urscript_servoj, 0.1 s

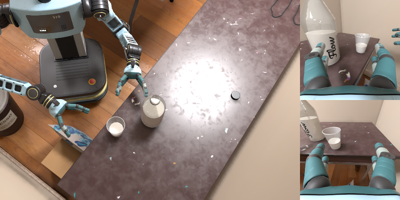R joints 87 29 -92 95 -149 21 -31, 621 77 97, 66 71 -24, 74 -68 0, 112, tips 18 -67 131, 19 66 131, -19 66 131, -19 -66 131. L joints -12 18 27 135 -126 42 -110, 509 335 90, 98 -18 -1, -18 -98 0, 112, tips 18 66 131, 19 -66 131, -19 -66 131, -19 66 131. Torso joints 432. Camera 1103 247 1434, -37 11 -92, 17 98 5
servoj([1.5236, 0.5097, -1.5990, 1.6512, -2.6066, 0.3691, -0.5387]) # right
rq_move(0) # right
set_thumb([0.018, -0.067, 0.131]) # right
set_index([0.019, 0.066, 0.131]) # right
set_middle([-0.019, 0.066, 0.131]) # right
set_ring([-0.019, -0.066, 0.131]) # right
servoj([-0.2155, 0.3122, 0.4729, 2.3566, -2.2052, 0.7291, -1.9248]) # left
rq_move(0) # left
set_thumb([0.018, 0.066, 0.131]) # left
set_index([0.019, -0.066, 0.131]) # left
set_middle([-0.019, -0.066, 0.131]) # left
set_ring([-0.019, 0.066, 0.131]) # left
set_torso([0.432])

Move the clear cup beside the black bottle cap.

servoj([1.5835, 0.6381, -1.6536, 1.7193, -2.5241, 0.3010, -0.5737]) # right
set_thumb([0.019, -0.066, 0.130]) # right
set_middle([-0.019, 0.067, 0.131]) # right
servoj([-0.0329, 0.3372, 0.3028, 2.3363, -2.3662, 0.8862, -1.7921]) # left
set_thumb([0.018, 0.067, 0.131]) # left
set_middle([-0.019, -0.066, 0.132]) # left
set_torso([0.433])
